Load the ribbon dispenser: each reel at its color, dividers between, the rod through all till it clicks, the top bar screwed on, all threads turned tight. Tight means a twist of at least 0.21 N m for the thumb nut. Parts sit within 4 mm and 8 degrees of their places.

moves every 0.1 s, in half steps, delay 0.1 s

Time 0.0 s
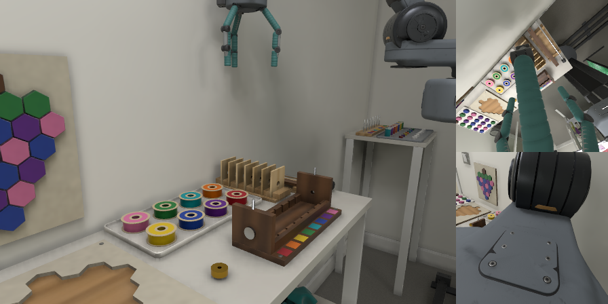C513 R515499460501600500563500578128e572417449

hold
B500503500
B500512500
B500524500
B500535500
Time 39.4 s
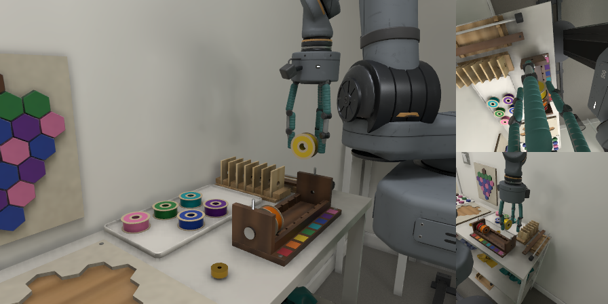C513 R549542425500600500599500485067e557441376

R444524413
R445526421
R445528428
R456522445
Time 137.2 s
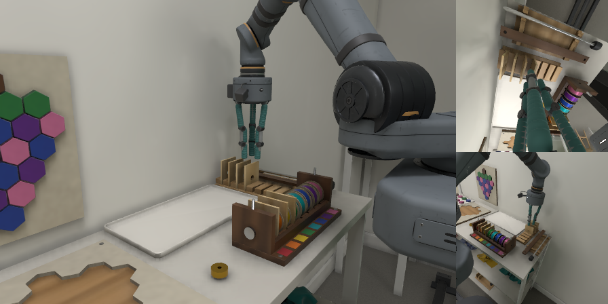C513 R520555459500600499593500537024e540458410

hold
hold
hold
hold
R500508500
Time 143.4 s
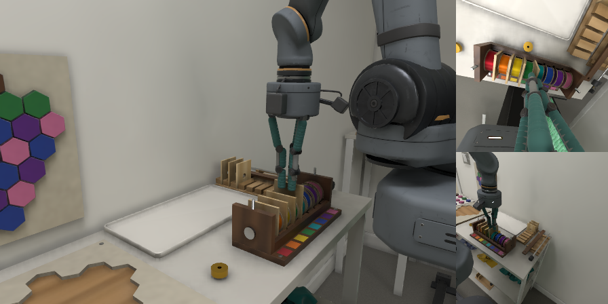C513 R534557403500600500464500593010e554441367

hold
R500508500e496508499
R500516500
R501518497
R500516500
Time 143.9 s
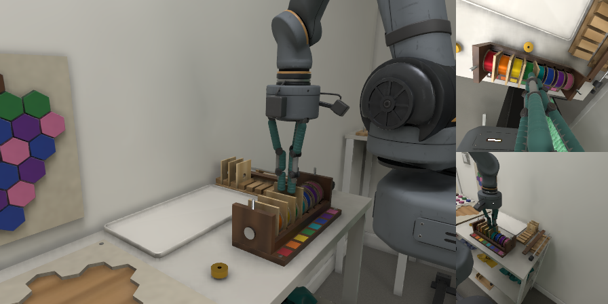C513 R534558403500600500464500593010e553442368

R499510503
hold
hold
R500502500499500498514
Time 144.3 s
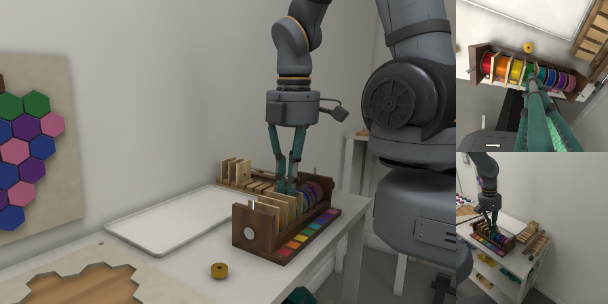C513 R534560403500600500464500593010e553443369

hold
R500502500500500500500
hold
hold
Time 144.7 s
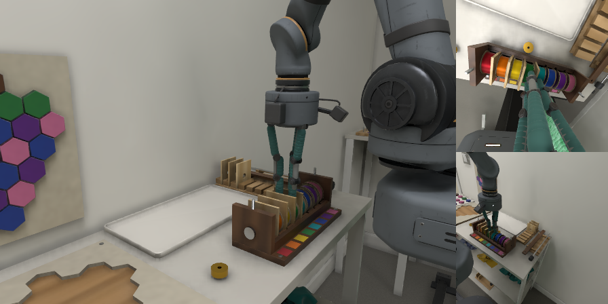C513 R534561403501600500464500593021e552443369

hold
R500500500
R500498500
R500486500500504500500
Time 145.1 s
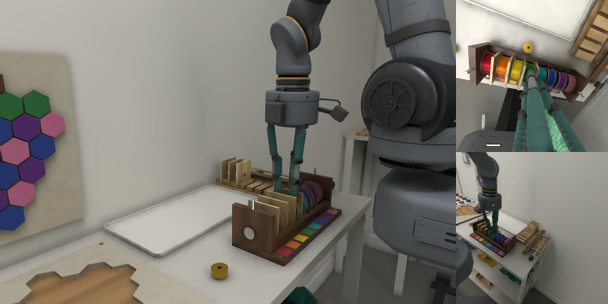C513 R534561403501600500464500593024e553443369

R500466500500510500500
R499444503500522500500
R499424509500538500500
R492422526500552500500
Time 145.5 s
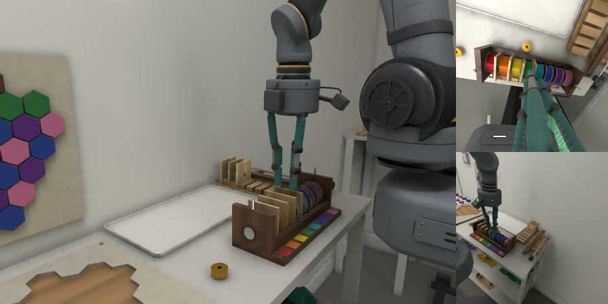C513 R534555403500600500469500595024e555441364

R482438552500562500500
R472464581498566501500
R467488604498566501500
R464504615500566500500
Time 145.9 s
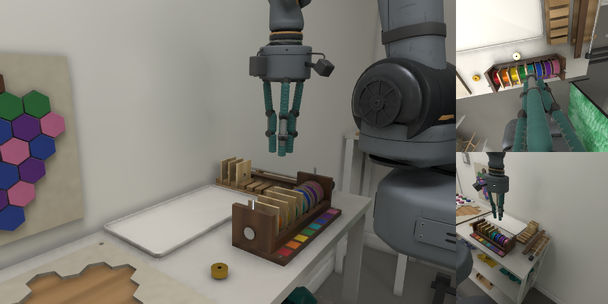C513 R530540414501600500516500599024e554441367

R464516613501564502500
R462528609501564502500
R464540609501566502500
R466548606503564503500e467556591
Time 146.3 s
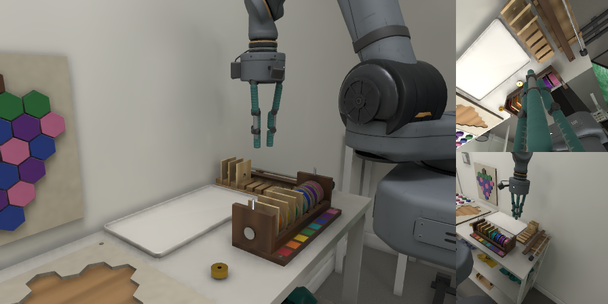C513 R522543438501600499561500579024e545447390

R467550599503560503500e471554585
R473542578503550503500e478544573
R482530559503536503500e487532549
R490516533503520501500e492524521
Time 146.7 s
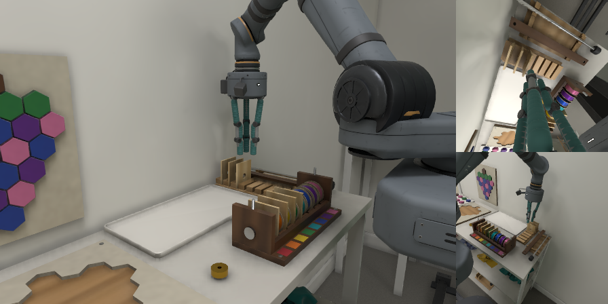C513 R516552459501600498589500545024e538458410

R496504512e497508505
hold
R501502502503500501500
hold
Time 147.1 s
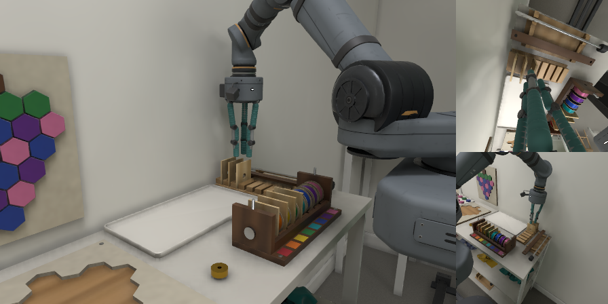C513 R514554464500600499593500537024e537461414

hold
hold
hold
R500506500
R500514500
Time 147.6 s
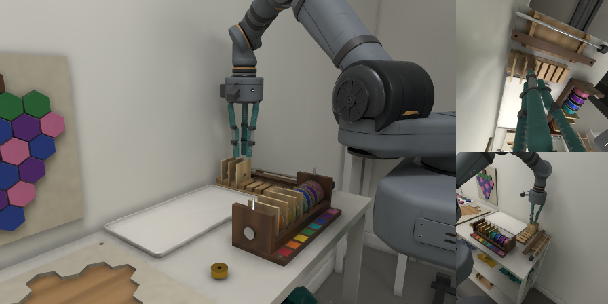C513 R514555464500600500593500537024e537461413

R500522500
R500526500
R500524500
R499516498
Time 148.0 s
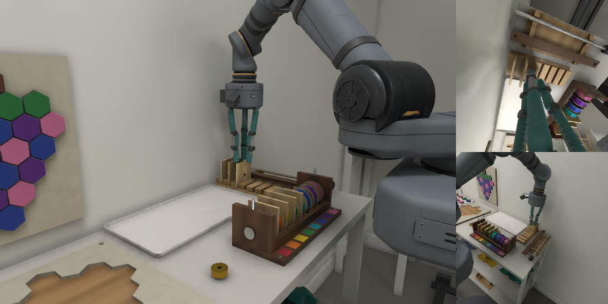C513 R514559464500600500593500537024e537463414

R499508498
hold
hold
R501500502500500500482
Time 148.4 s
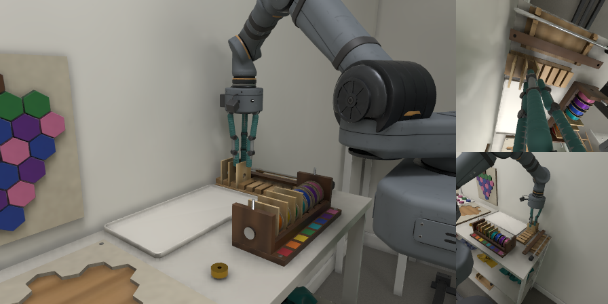C513 R514561464500600500593500537024e536463415

hold
hold
hold
hold
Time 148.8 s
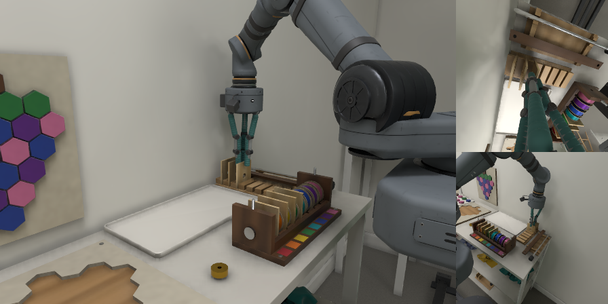C513 R514561464500600500593500537011e536464415

hold
hold
hold
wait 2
R500496500
